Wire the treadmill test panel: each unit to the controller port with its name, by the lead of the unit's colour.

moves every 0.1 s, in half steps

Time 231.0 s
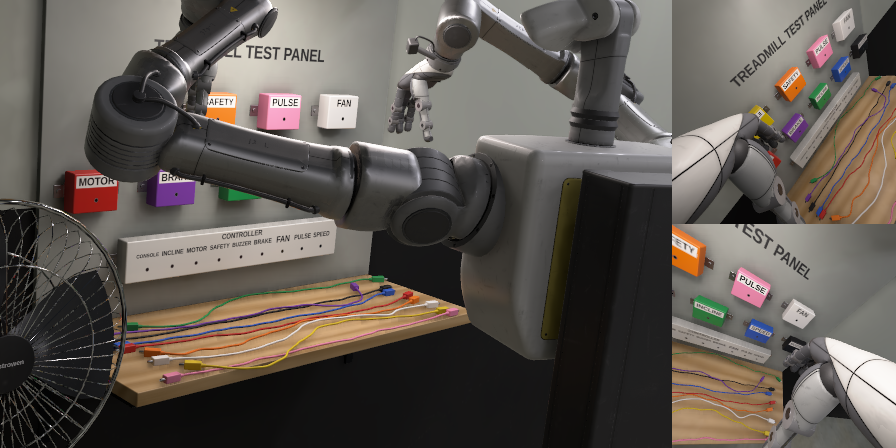C511 R538543712500600500461500592104t509490633i525612635m507613635r489613631e629519706 L444539646500600500539500408104t509510633i525388635m506387635r489387631e439533546

R504498498 L503498497
L503498497 B500499505
B500495515
B500493522
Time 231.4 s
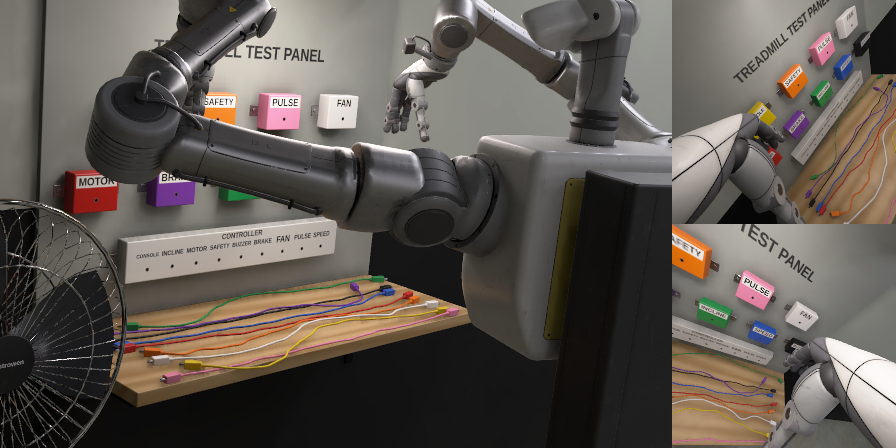C511 R536543712500600500459500591104t509490633i525612635m507613635r489613631e628519707 L443539643500600500541500409104t509510633i525388635m506387635r489387631e441533544

B500494518
hold
B500499502
B500500503
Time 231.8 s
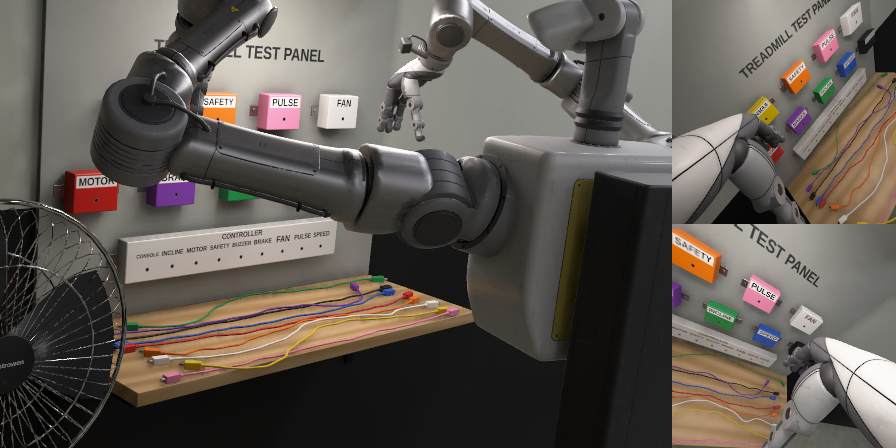C511 R533543710500600500456500590104t509490633i525612635m507613635r489613631e625519708 L442539638500600500544500410104t509510633i525388635m506387635r489387631e443533539

B500499505
R503498497 B500498506
B499498507
B499497509
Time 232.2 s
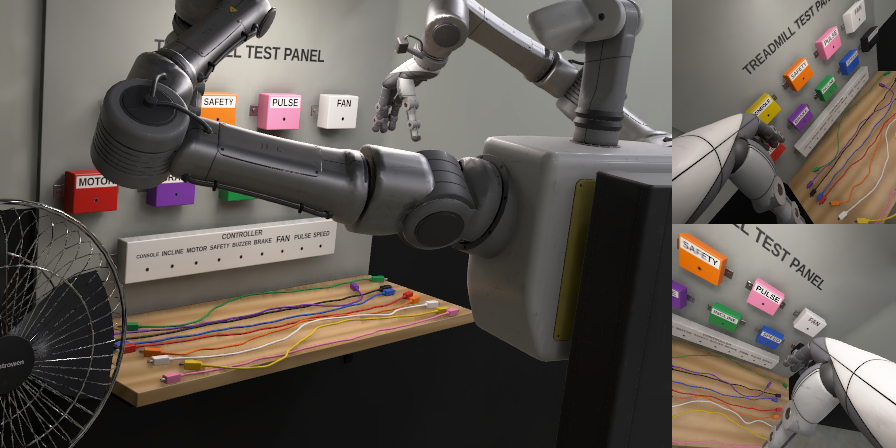C511 R531543709500600500455500589104t509490633i525612635m507613635r489613631e623519709 L442539636500600500545500411104t509510633i525388635m506387635r489387631e444533537

B500497511
B500496512
B500496513
B500496514
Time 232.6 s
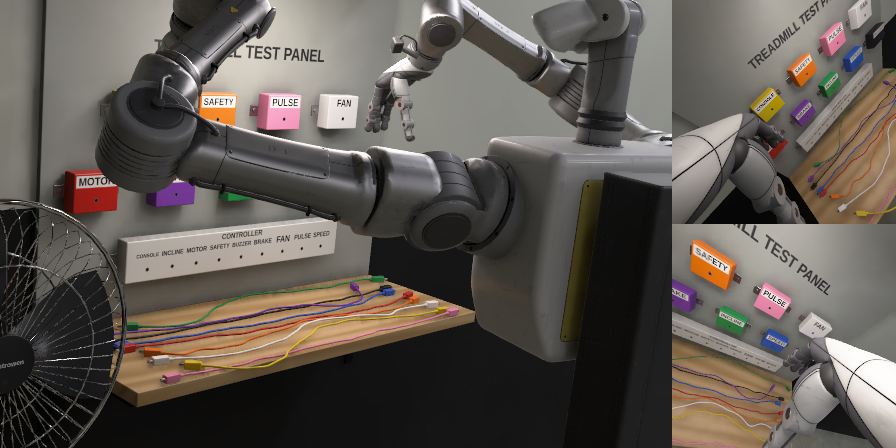C511 R527543707500600500451500587104t509490633i525612635m507613635r489613631e619519710 L441539631500600500549500413104t509510633i525388635m506387635r489387631e447533532

B500496515
B500495515
B500495516
B500495517
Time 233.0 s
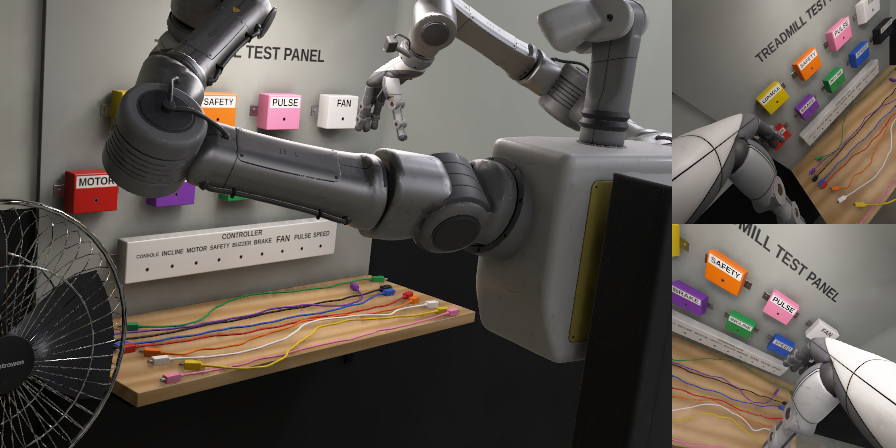C511 R523543705500600500447500585104t509490633i525612635m507613635r489613631e615519712 L440539624500600500553500415104t509510633i525388635m506387635r489387631e450533526

B500495518
B500494518
B499494518
B499495518
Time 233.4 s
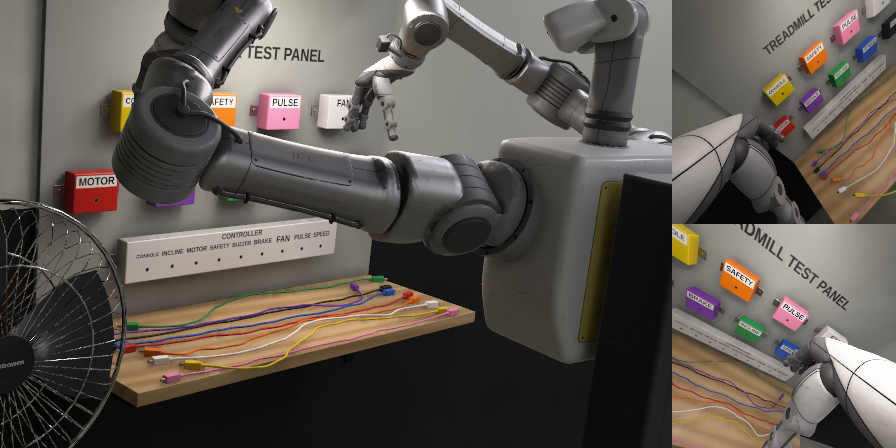C511 R518543701500600500443500582104t509490633i525612635m507613635r489613631e609519714 L440539617500600500557500418104t509510633i525388635m506387635r489387631e455533519

B500495518
B500495518
B500494518
B500495517
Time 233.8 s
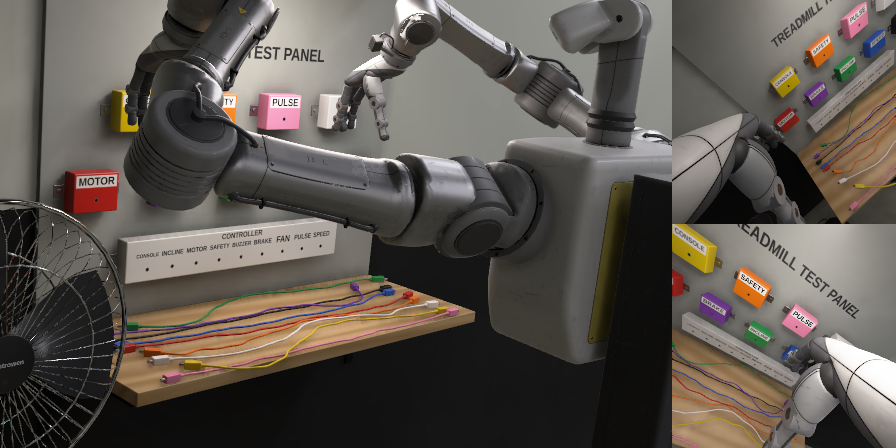C511 R513543698500600500439500579104t509490633i525612635m507613635r489613631e604519715 L439539609500600500561500421104t509510633i525388635m506387635r489387631e460533513

B500495516
B500495516
B500495515
B500496514
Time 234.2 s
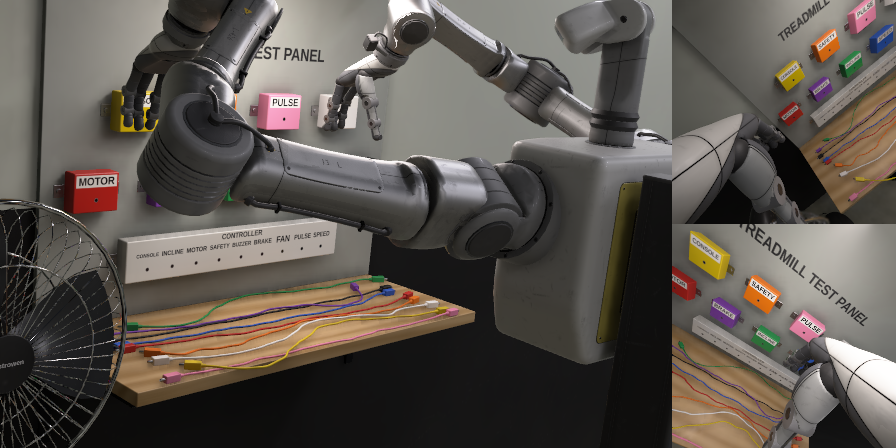C511 R510543695500600500435500576104t509490633i525612635m507613635r489613631e599519716 L440539603500600500565500424104t509510633i525388635m506387635r489387631e465533507

B499497512
B500497511
B500497510
B500497509
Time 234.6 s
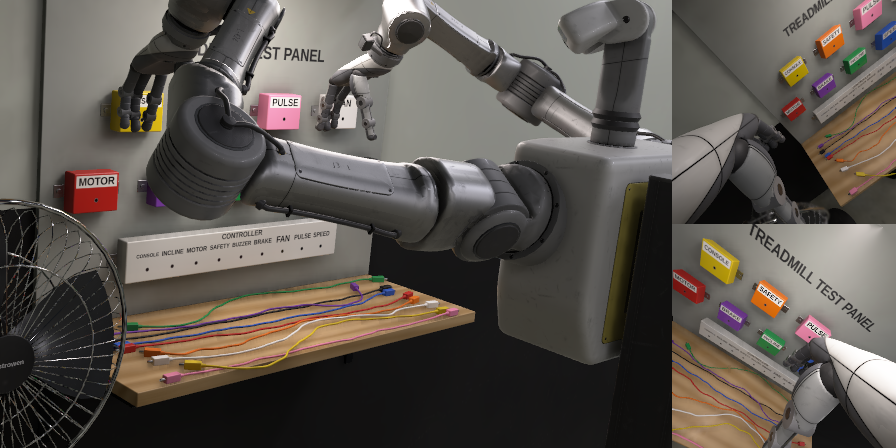C511 R507543692500600500433500574104t509490633i525612635m507613635r489613631e595519717 L440539598500600500567500426104t509510633i525388635m506387635r489387631e468533504

B500497508
B500498506
B500499504
B500499503
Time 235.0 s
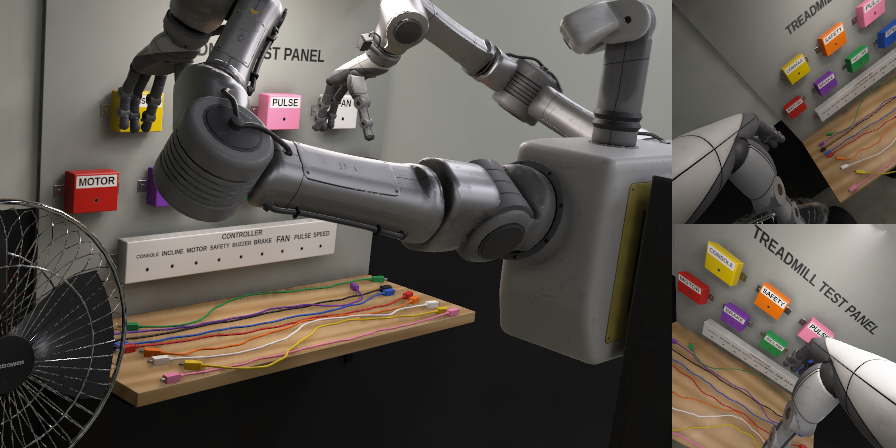C511 R506543692500600500432500573104t509490633i525612635m507613635r489613631e593519717 L440539596500600500568500427104t509510633i525388635m506387635r489387631e470533502

hold
hold
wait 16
E493499
E472497
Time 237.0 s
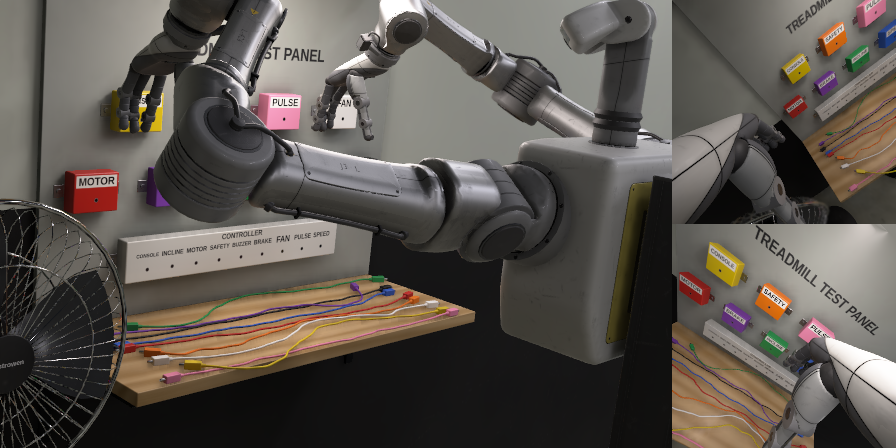C511 R505543691500600500431500573104t509490633i525612635m507613635r489613631e593519717 L440539596500600500569500427104t509510633i525388635m506387635r489387631e471533501

E445493
E426491
E427491
E449494
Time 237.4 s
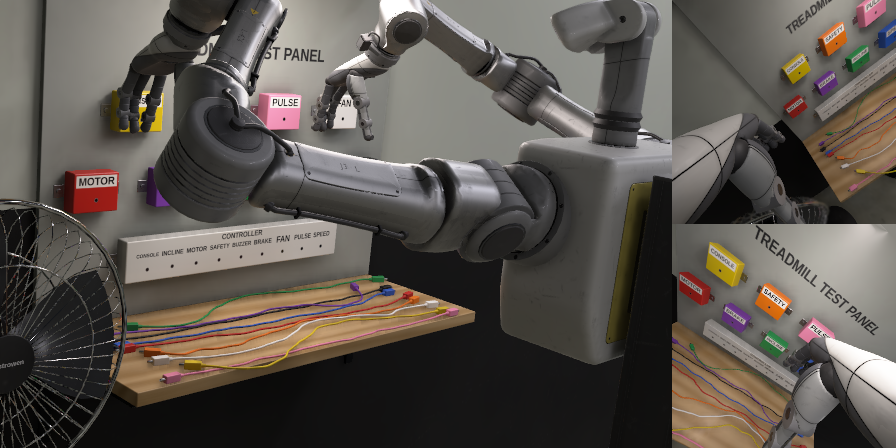C511 R505543691500600500431500573104t509490633i525612635m507613635r489613631e593519717 L440539596500600500569500427104t509510633i525388635m506387635r489387631e471533501

hold
hold
hold
hold
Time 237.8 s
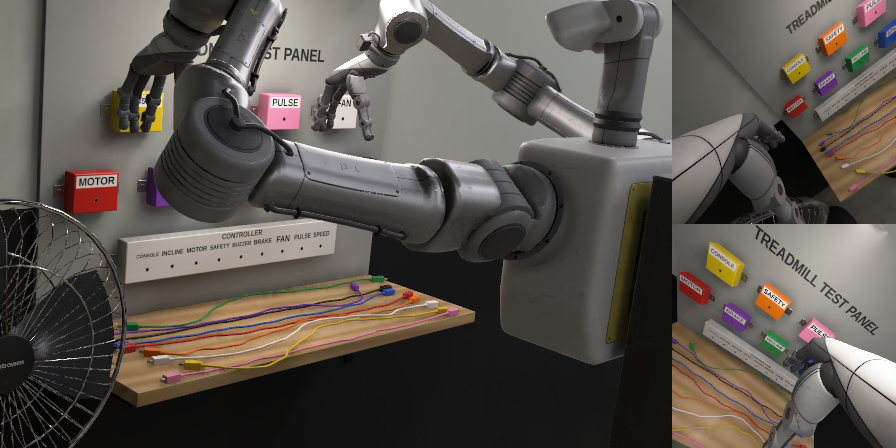C511 R505543691500600500431500573104t509490633i525612635m507613635r489613631e593519717 L440539596500600500569500427104t509510633i525388635m506387635r489387631e471533501

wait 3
Li499500500m500507500r500502500
Li496500500m499528494r499521500
Li493500500m499553474r499555485
Li493500500m500553451r500562458
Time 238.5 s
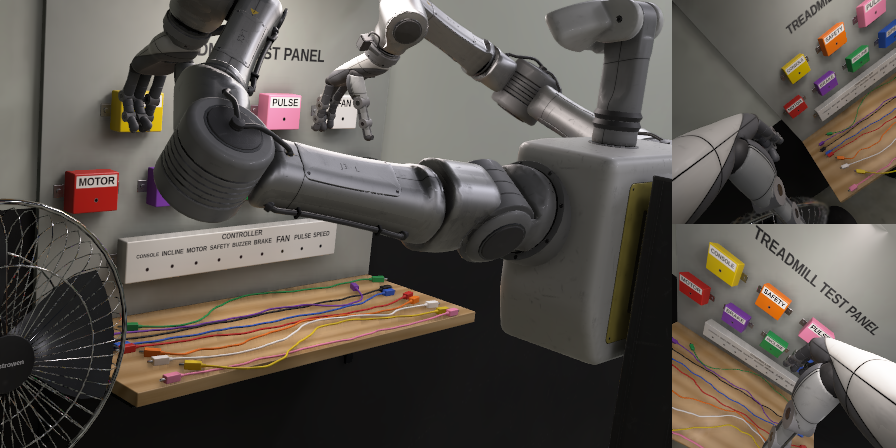C511 R505543691500600500431500573104t509490633i525612635m507613635r489613631e593519717 L440539596500600500569500427083t509510633i519388635m505434618r487431623e471533501

Lm501531459r501541444
Lm501509478r502513459
Lm501502492
Lm500501494
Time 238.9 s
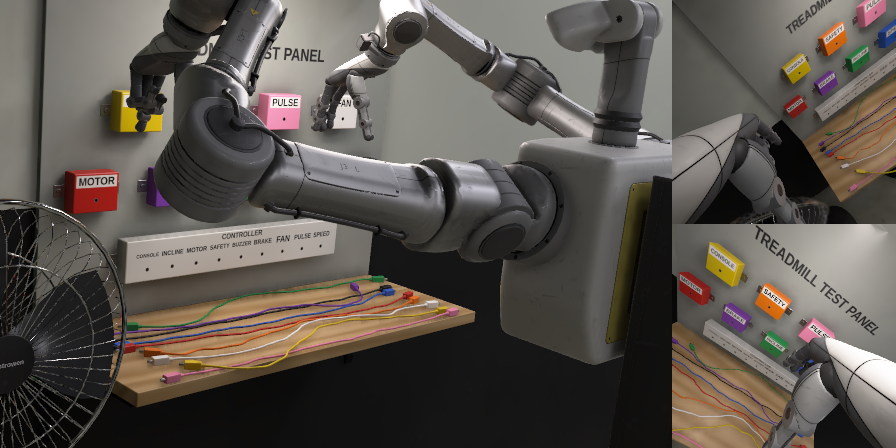C511 R505543691500600500431500573104t509490633i525612635m507613635r489613631e593519717 L440539596500600500569500427074t509510633i516388634m507452584r489457573e471533501

hold
hold
Ri499500500m500495500r500499500
Ri496500500m499469495r499481501
Ri494500500m499443473r499449488
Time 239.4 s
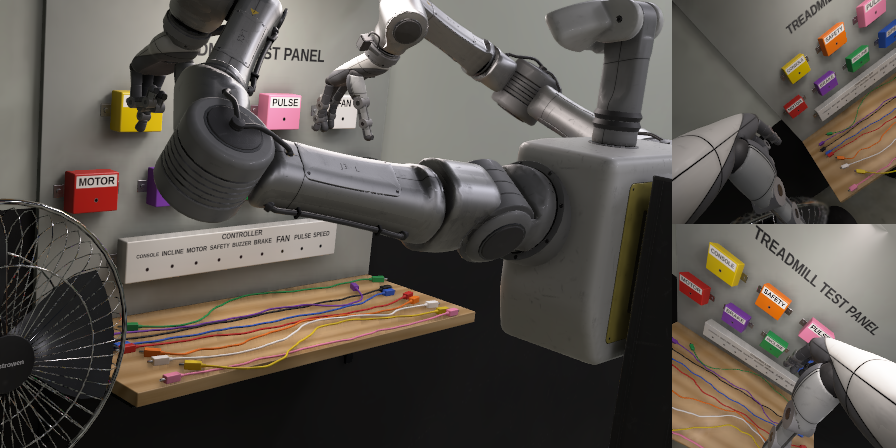C511 R505543691500600500431500573100t509490633i523612635m506601635r488607632e593519717 L440539596500600500569500427073t509510633i516388634m506453580r490457572e471533501

Ri493500499m500447455r500435456
Ri497500500m500472455r501456447
Ri497502499m501492478r502485461
Ri499503499m501498492
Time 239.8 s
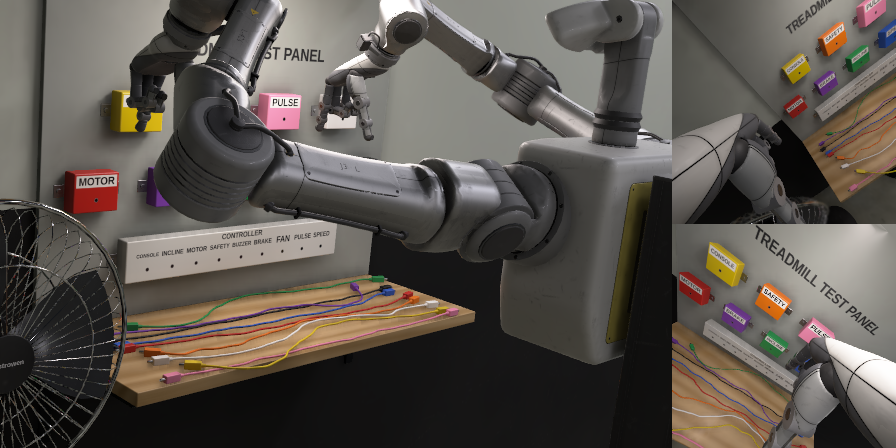C511 R505543691500600500431500573073t509490633i517610635m506548585r489543580e593519717 L440539596500600500569500427073t509510633i516388634m506453580r490457572e471533501

Rm500499495r501500493
Rr500501495
Rt501503500i500499500m500500498 Lt501497501i500503501
R507512501489502503500t501506501i500496501e510506507 L506504503503496491500t501494501i500509502
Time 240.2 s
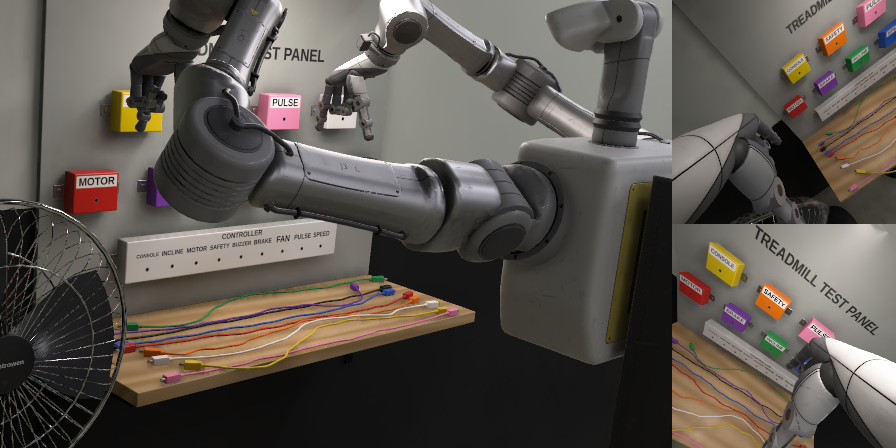C511 R505543691500600500431500573073t509490633i517612634m506547580r490543572e593519717 L440539596500600500569500427073t509510633i516388634m506453580r490457572e471533501

R511530503472506506500t501508501i499493501e530522520 L507512510507492481500t502491500i500512501
R514544505456508508500t502509500i500491500e535548527 L509518517509488470500t502490500i500512500
R517548508449512510500t502510500i500490500 L512520522510486466500t502490500i500510500
R521548506445516511500t502510500i500490500 L513522524510486463500t502490500i500510500
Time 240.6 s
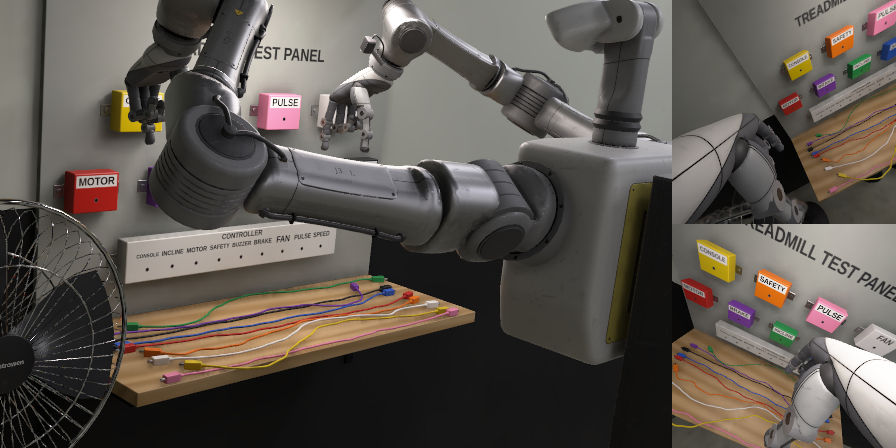C511 R507551691494596473435517574055t511503634i516600635m507547580r489544571e600528722 L442542599519598507573490433052t511497634i517404635m506453580r490457572e469536504

R524546504439518512500t502510500i500490500 L515522522509484459500t502490500i500510500
R526542502432520513500t502510500i500489500 L518520525507482455500t502490500i500511500
R527538501430524513500t502510500i500490500 L518520531507478452500t502490500i500510500
R528534502424528513500t502510500i500490500 L518522536506476450500t502490500i500511500
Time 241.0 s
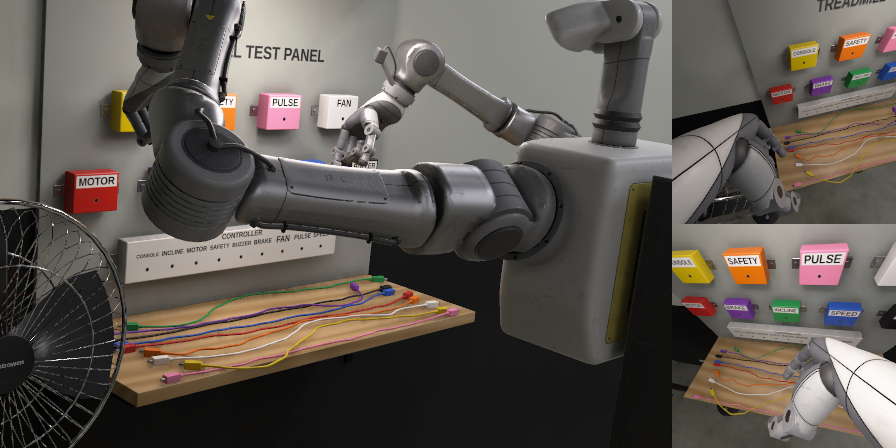C511 R510558690481577439443542570038t513514634i516588635m507547580r489544571e612548728 L446546604544588515575472440035t513486634i517416636m506453580r490457572e466540508

R527530503420532512500t501509500i500490500 L518522539503474448500t501492500i499511500
R526524502415534511500t501507500i500489500 L518522542497470448500t501493500
R524518501413534508500t501507500i500489500 L518522548491468448500t501492500i500506499
R523512502410534505500t501508500i500495500 L517526555487464449500t501491500i500504499
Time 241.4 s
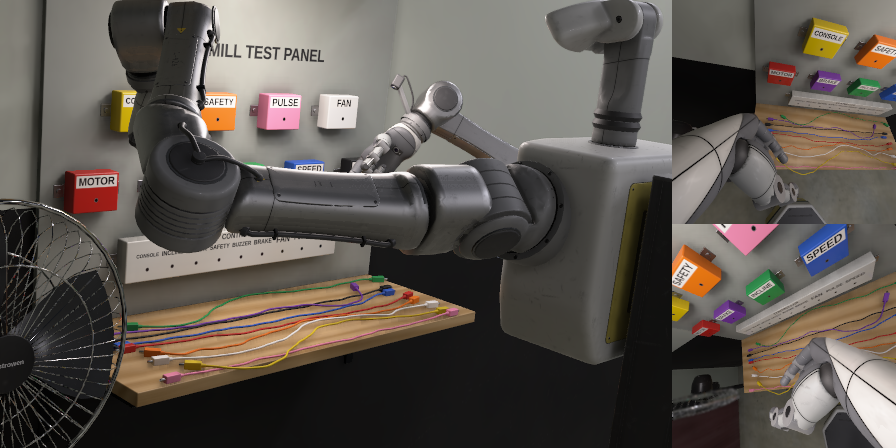C511 R515562689456523413454577544019t514525634i516573636m507547580r489544571e626572727 L450551615572563529568440458017t515474634i516428636m506453580r490457572e462545515

R520508505407536503500t500502500i500498499 L514530560482460452500t500496499i501509498r500500499
R517506511402534498500t501510498i502487497m500500498r500500498e543618452 L512536563475456460500t500502500i500499500
R517508514398534494500t500500501i500498500m500500499r499500500 L510542568468452467500t500500501i500499501
R515510517395530492500t500502501i499501501m500500501r500500501 L510546570463450476500t500495499i500503499
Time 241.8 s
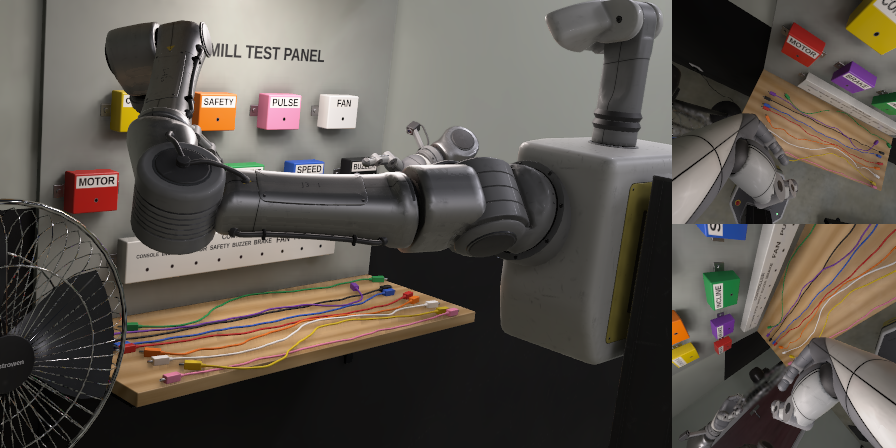C511 R517562692434467432460592494006t516533633i518564634m507547579r489544570e637595718 L453558629578545544554416491013t515471634i517431635m506453580r490457571e458549527

R515510517394528487500t501511497i501492497m500500499r500500499 L509550572460448484500t502478494i503521493m500500497r500500498
R509516517392524483500t500501500i499502501m500500501r501500500 L505556573460446498500t500499500i499499500m500500501r500500501
R506520514390518479500i499504501 L504562575461446510500t500496499i500501500m501500500r499500500
R502524507389510475500m500500501r500500501 L504568575464448521500t498509503i498489504m500500502r500500501
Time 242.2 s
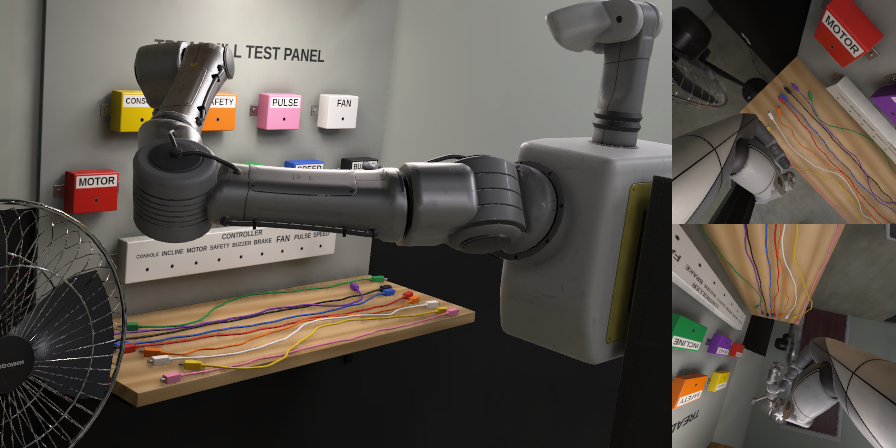C511 R518564699420443484465568436006t516534634i517567635m507547580r490544571e644611706 L453571646561557556545418534001t517462633i517438634m507453580r489457571e455550544

R497528500390506471500 L504574578468452533500
R491530489393500468500 L501576575474464547500
R487532479393494465500 L499578568476478560500
R482534469394490458500 L499572554479498568500
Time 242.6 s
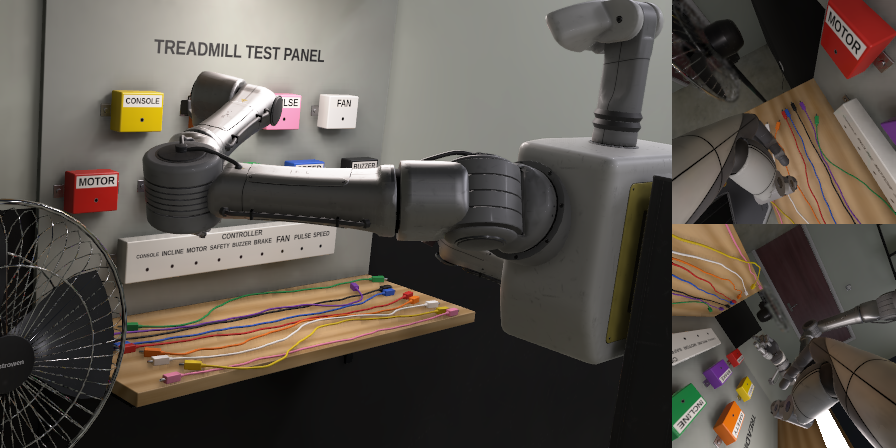C511 R516572699408468523473507404009t516532634i516568635m507547581r489544571e647616702 L451589661524581553554443562009t516468634i516433636m507453581r490457571e455553564

R481536462398488453500 L500562538481516573500
R482536458402488449500 L501550523478532570500
R485538458405490446500 L503540511474542566500
R494538475411500440500 L506534497471548560500
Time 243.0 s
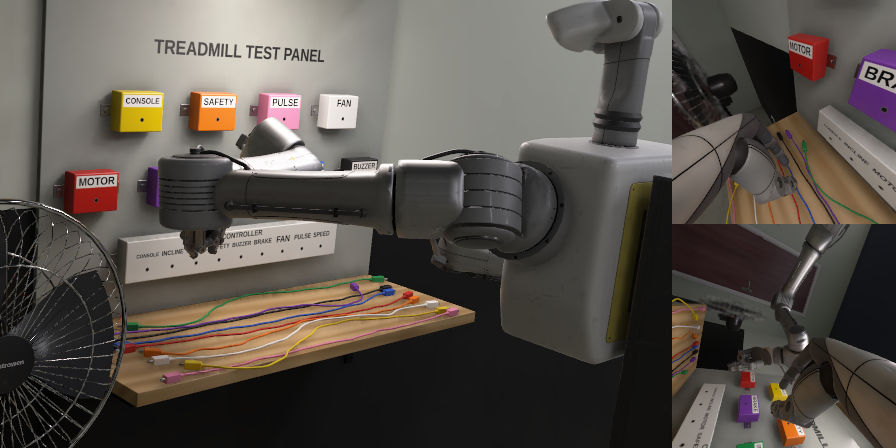C511 R512581692404514522474455415009t516532635i516568635m507547581r489544571e648604711 L449599667493591540580482557009t515468635i516432636m507453581r490457571e457556576

R503538497415512436500 L510530487466550556500e502494510
R512530531425528437500 L511528477462550549500e500486506
R522522562438544441500 L511526471457548542500e499486499
R532518577457558443500 L512528461454546534500e497486492
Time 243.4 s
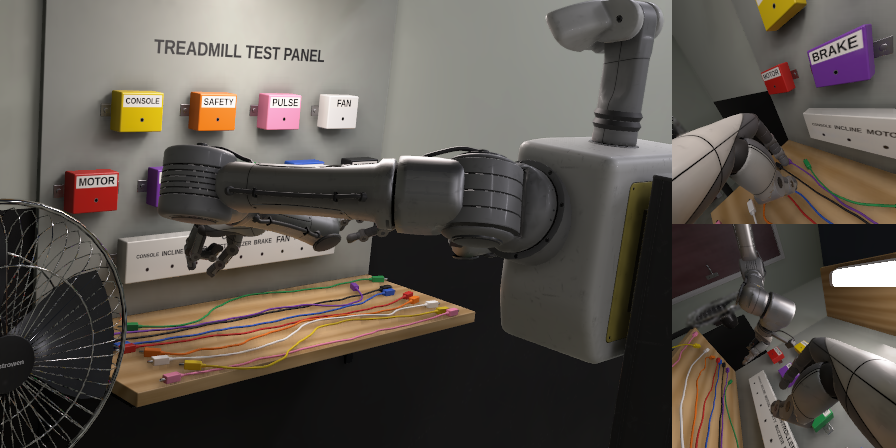C511 R514591697427568510434435463009t516532635i516568635m507547581r489544571e650575725 L450606663466592520593531517009t515468635i516432636m507453581r490457571e457554577

R539520578476566444500 L510530454451544528500e495482487
R548536559498562441500 L507532446450540524500e495482485
R556560534514552436500 L505532442450534518500e495478485
R566574518521542434500 L505532439449528510500
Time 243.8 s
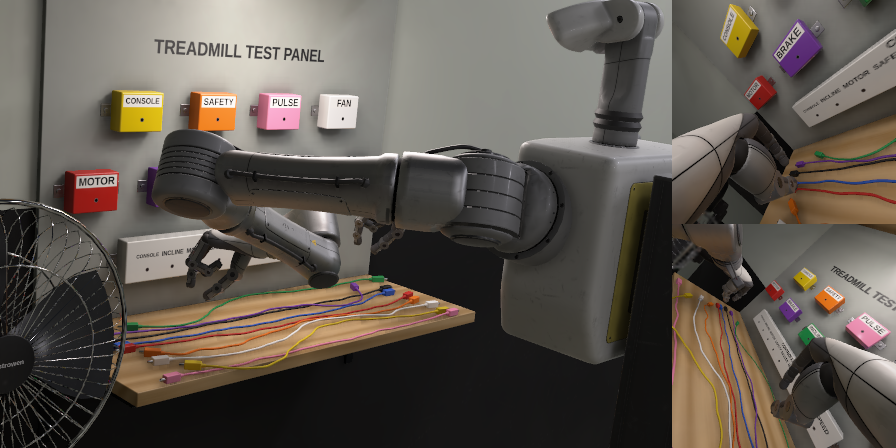C511 R524599710463590525407462500009t516532635i516568635m507547581r489544571e645548730 L451612653453588502586546480009t515468635i516432636m507453581r490457571e456549573

R573578514524536437500 L504532438449524504500
R577570520525536447500 L502530436452520501500
R577564529526538455500 L504530438452518499500
R575554538524542465500e450518500 L505526439455516496500
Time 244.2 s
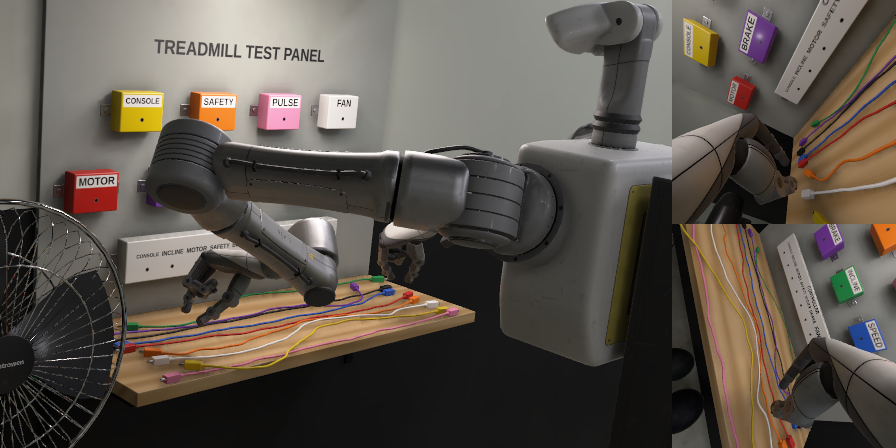C511 R544617717516588544404502529009t516532635i516568635m507547581r489544571e635546731 L451620638448582477578534447009t515468635i516432636m507453581r490457571e455546569

R569544543525544474500 L504524440459514494500
R562534545525542485500 L504522443463510493500
R558528544525540491500e479522499 L504520446466508492500e498488490
R552520538525536496500e480518498 L506514453469508492500e500482494
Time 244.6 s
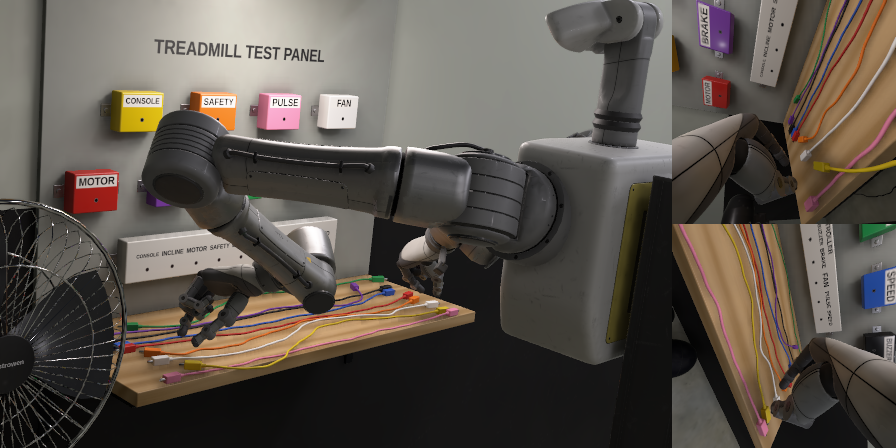C511 R559625727541577549419507558009t516532635i516568635m507547581r489544571e630550730 L452625625448575459573514433009t515468635i516432636m507453581r490457571e455543565

R543514530523530499500e486522498 L506512459474508492500
R529510519516520501500e493518499 L505508472483504495500
R512506508508510500500e493514499 L504502484491502497500
R501502501 L503500494496500499500
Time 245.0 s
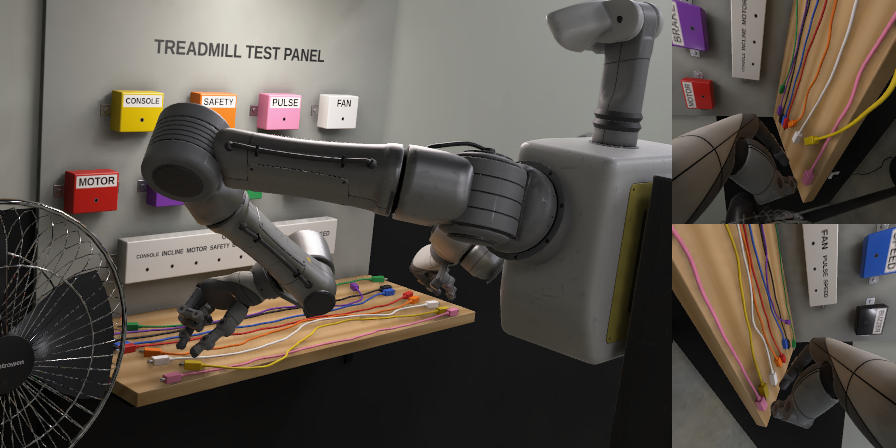C511 R567627732550571550430499571009t516532635i516568635m507547581r489544571e629553730 L452627618449571451571502429009t515468635i516432636m507453581r490457571e455541564

hold
hold
R501498499
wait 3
R501498496 L503496497
